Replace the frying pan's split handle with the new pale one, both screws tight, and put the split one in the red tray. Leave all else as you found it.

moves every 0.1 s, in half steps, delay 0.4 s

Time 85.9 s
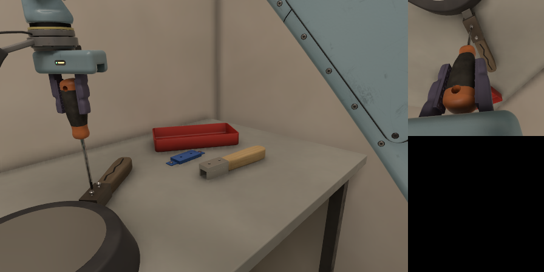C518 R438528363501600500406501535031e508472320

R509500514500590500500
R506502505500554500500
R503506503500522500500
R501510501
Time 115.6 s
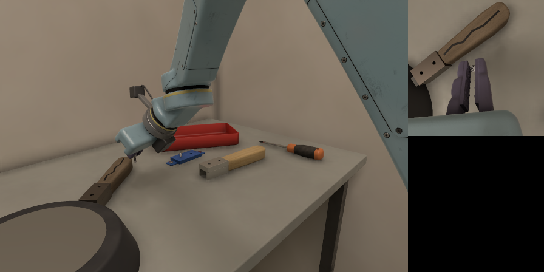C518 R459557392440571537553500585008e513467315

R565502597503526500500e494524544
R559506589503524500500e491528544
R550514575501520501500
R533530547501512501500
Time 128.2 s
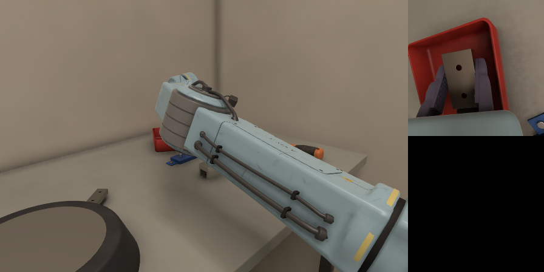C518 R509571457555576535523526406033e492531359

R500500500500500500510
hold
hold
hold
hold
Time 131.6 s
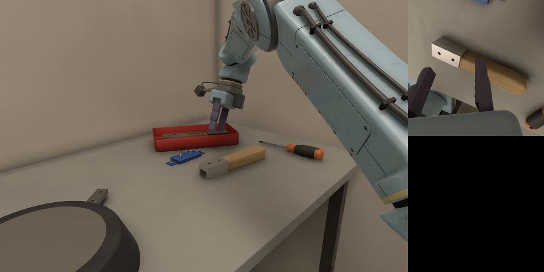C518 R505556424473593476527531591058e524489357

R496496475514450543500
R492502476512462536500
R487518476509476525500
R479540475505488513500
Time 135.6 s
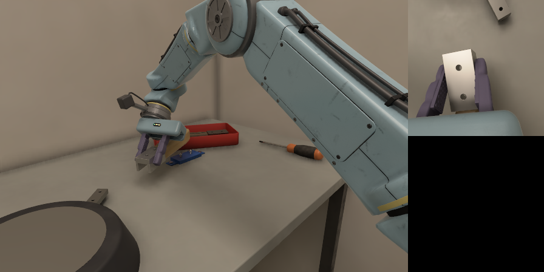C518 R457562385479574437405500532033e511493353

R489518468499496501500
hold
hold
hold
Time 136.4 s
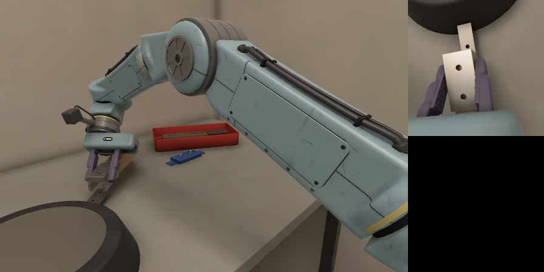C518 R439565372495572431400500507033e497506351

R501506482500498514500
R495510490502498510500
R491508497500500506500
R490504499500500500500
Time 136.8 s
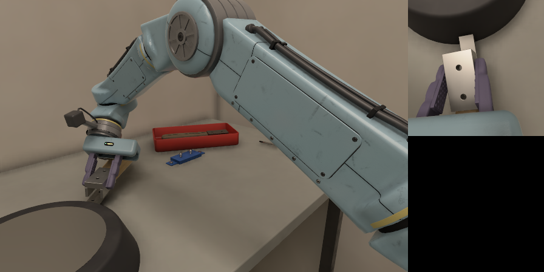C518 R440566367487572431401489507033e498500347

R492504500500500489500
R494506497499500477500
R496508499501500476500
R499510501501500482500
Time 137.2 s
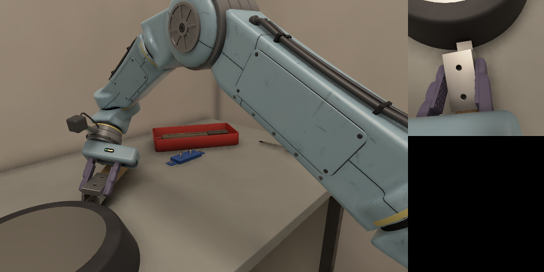C518 R439567365483571431402482506033e499497346

R499504501500500492500
R500502500500500497500
hold
hold
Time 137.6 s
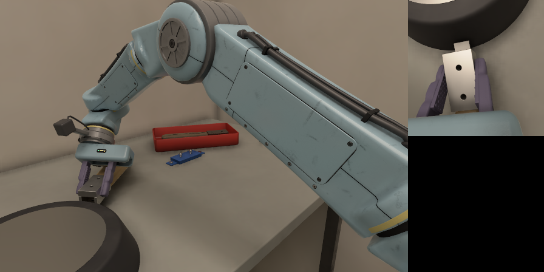C518 R438569365494572431400497506033e496501346

R500506500
R499514499
R500518497499500499500
R501516499
hold
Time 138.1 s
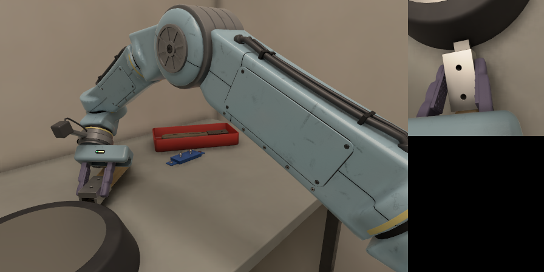C518 R438569365495572431400500506033e495503346

hold
R500500500
hold
hold
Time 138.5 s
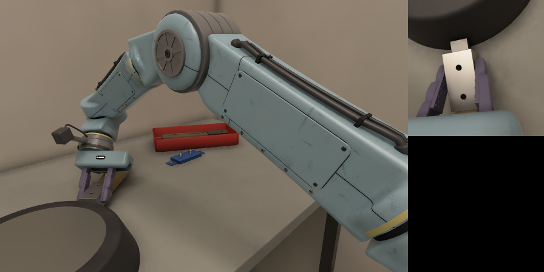C518 R438573365496572430400500506033e494504347

hold
R500500497500500500510
hold
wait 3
R499500501
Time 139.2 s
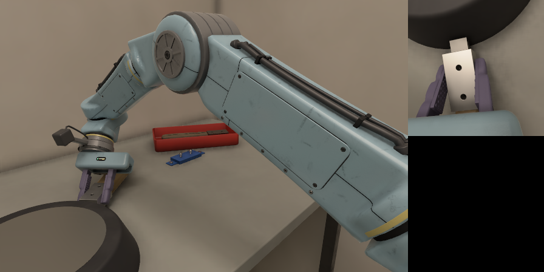C518 R438573365496572430400500506034e494504347

R496496502
R497472500
R500446500501502501474
R503436506504506498500
R509444514507514493500
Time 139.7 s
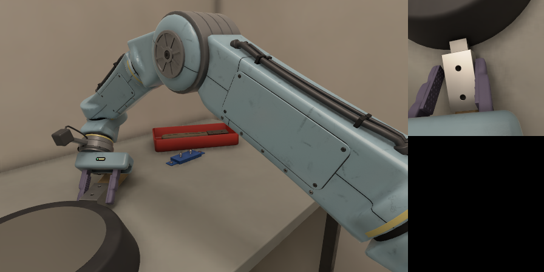C518 R438573365496572430400500506044e494505347

R519470526515528487500
R532492539522544482500
R540506548526556481500
R546508557526564481500
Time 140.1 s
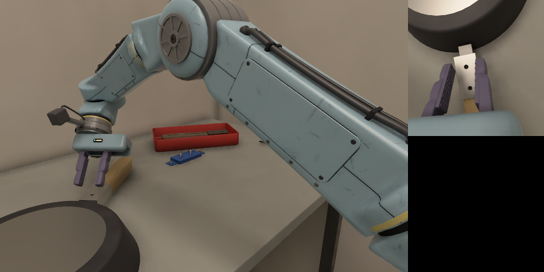C518 R438562365494573432400501509022e496500346

R547506561526570484500
R547504561525572488500
R546504559524574492500
R547504561520576497500
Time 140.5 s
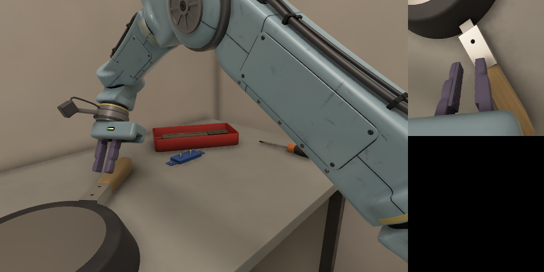C518 R445561374484584449411509544018e500491340

R547504561517576502500
R547502561517576508500
R547502561516576512500
R547500561515574517500
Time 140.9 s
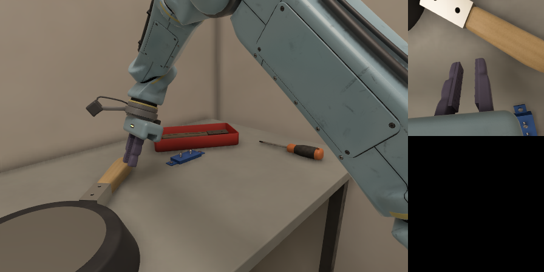C518 R455562387470593478448504585018e504481333

R547500561513572521500
R547500561511570527500
R546500559509566531500
R544498555510562534500
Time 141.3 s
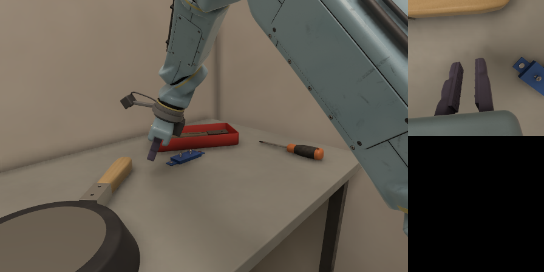C518 R466562401460591509503492600018e508476328

R538498547508554532500
R529500539505540527500e538496524
R518512533505528521500e523506528
R506530525505516513500
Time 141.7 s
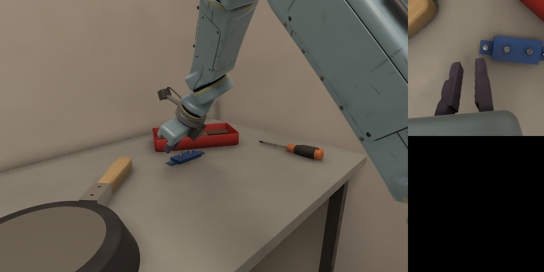C518 R476562414454580538554490584018e513473329

R495534514502506504500
R496516507501502501500
hold
hold
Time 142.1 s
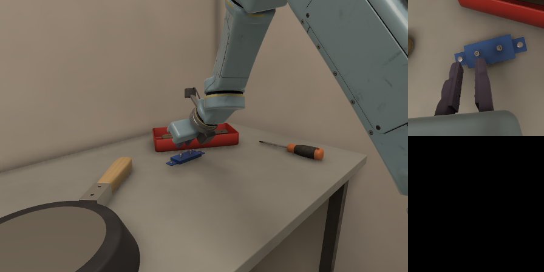C518 R482564422454570554576499566018e520472334

R499502501
R490508510
R484514520
R486520517
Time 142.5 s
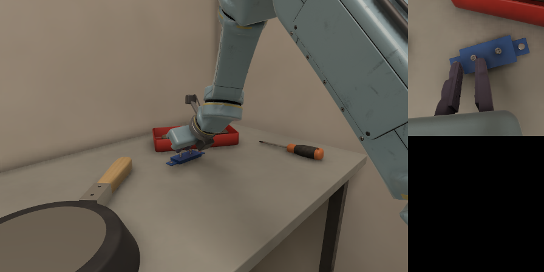C518 R481567423454569555577500564018e518475336

R493518507500500500495
R496510499
R497504497
hold
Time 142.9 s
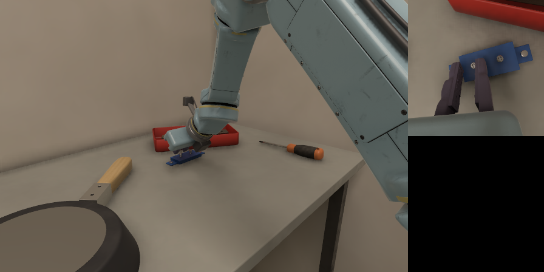C518 R479569426454569555577500564018e516477338

hold
R500500500499500501487
hold
hold
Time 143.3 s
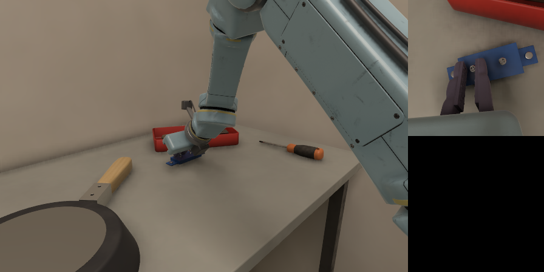C518 R478572426454569556577500564013e514479339

hold
hold
R501498501
hold
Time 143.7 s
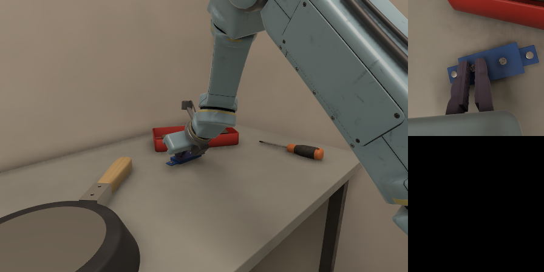C518 R478572426453569555577501564008e515479340

R501492501
R501488501
R500482500
R500478500
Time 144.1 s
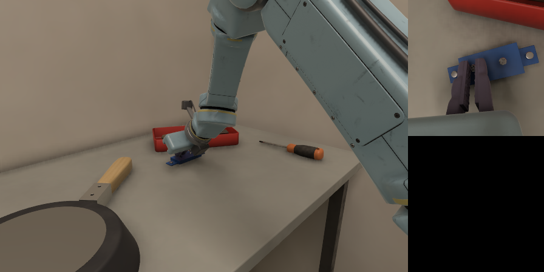C518 R479571426453569555577501564008e515479340

R500484500
hold
hold
hold
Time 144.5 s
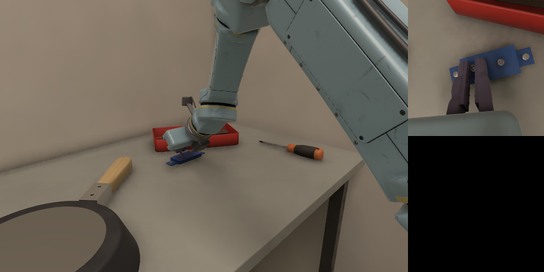C518 R479568426453569555577500564007e516478339

R493478487497506500500
R484460471493516502500
R464462442489528506500
R451480421485538510500
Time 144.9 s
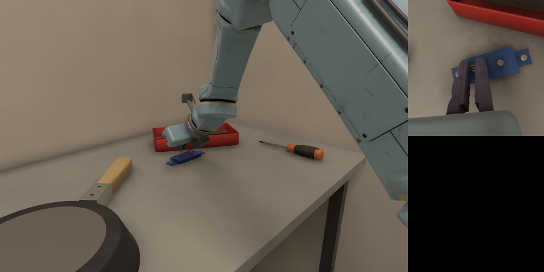C518 R479567426453569555577500564007e517477338

R439486404485536510500
R442484404489524506500
R439486404496508502500
R439486407501496499500
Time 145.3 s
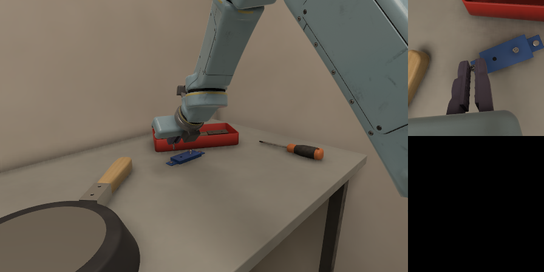C518 R473561417460571557585507551007e519472332

R441486411506482497500
R450488425508474494500
R451488427513468493500e477498434
R453494431514464491500e477502437
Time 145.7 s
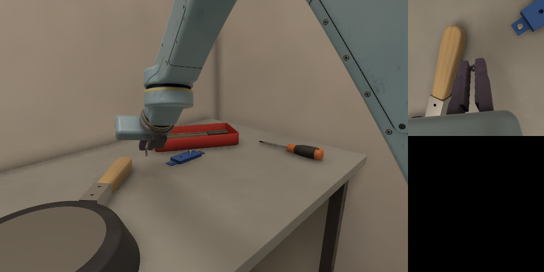C518 R460557397465573558591513539007e515467318

R459502439513464493500
R473528461507478496500
R488540486504492498500
R496526499
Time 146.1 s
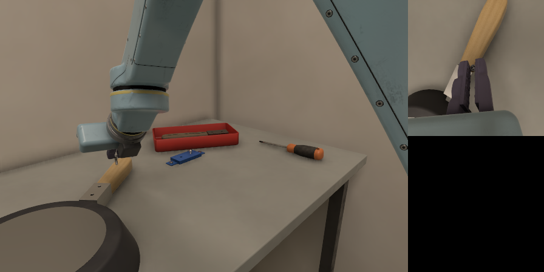C518 R449555380457571556582506557007e509466302

hold
hold
hold
R497508506
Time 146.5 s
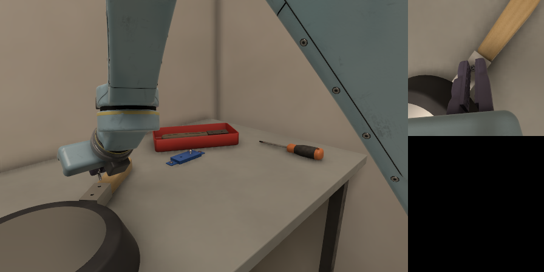C518 R444560373451570553573500568007e500470292

R493514510
R492516509
R496512502
R500512500
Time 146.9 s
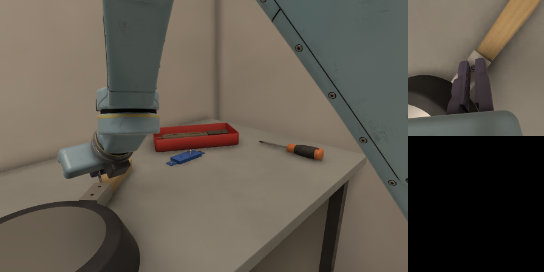C518 R444560373451569553573500568007e498471291

R500512500
R500510500
hold
hold
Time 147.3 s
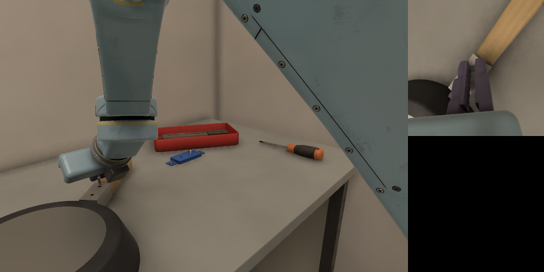C518 R443563375451569553573500568007e495474292

R500500500
R500490500
R500488500
hold
hold
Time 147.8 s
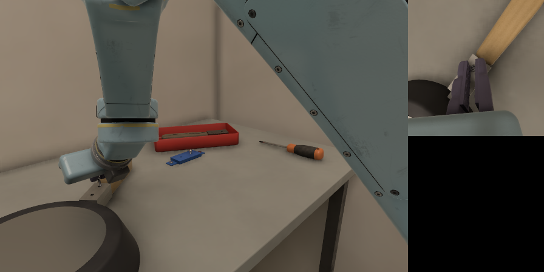C518 R443563375451569553573500568008e494474291

R500498500
hold
R499504501
R499512501
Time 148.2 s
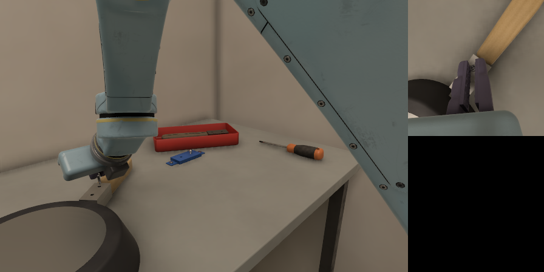C518 R443562375451569553573500568008e496473292

R499514501
R500514500
hold
hold
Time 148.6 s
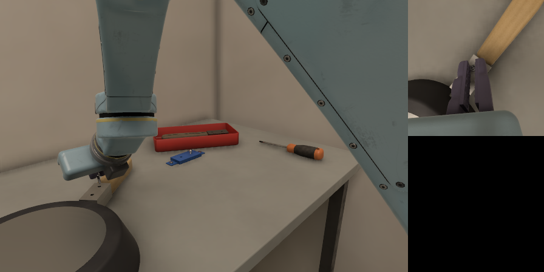C518 R442562375451569553573500568008e496473292

R500500500
R500486500
R501482499
hold
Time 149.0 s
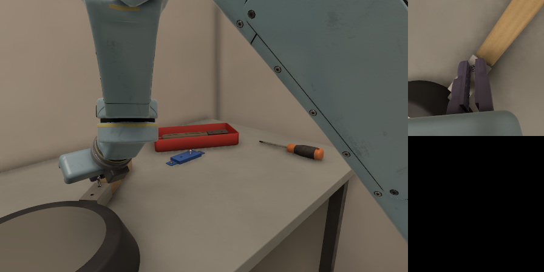C518 R442563375451569553573500568008e494474292

R499500501
hold
R500500500
R501506499
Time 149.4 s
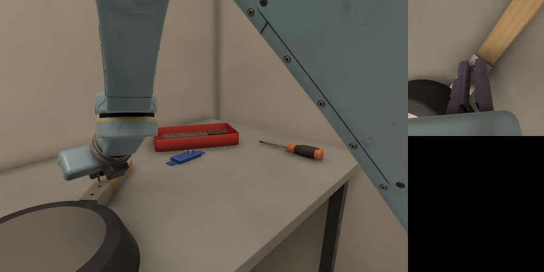C518 R443562375451569553573500568008e496473292

R503510497
R503514497
R501514499
hold
hold
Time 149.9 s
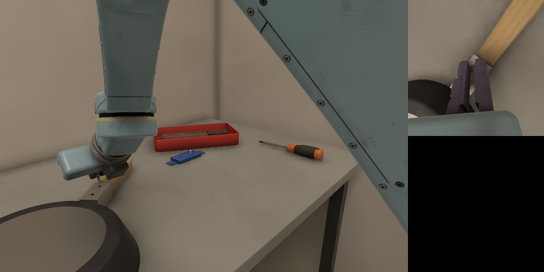C518 R443562375451569553573500568008e496473292

R501500499
R501490499
R500488500
hold
